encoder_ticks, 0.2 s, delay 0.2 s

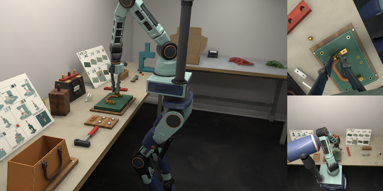R joints -32 35 -39 134 52 27 53, 367 -19 79, 0 0 -100, -97 23 0, 24. Torso joints 367. Base. Camera -275 1439 638, 27 -90 -35, -95 -30 4
1681,2448,1602,3575,2642,2355,2648,24,367,0,0,2048

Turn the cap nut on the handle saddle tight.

1806,2402,1741,3576,2488,2297,2156,24,367,0,0,2048
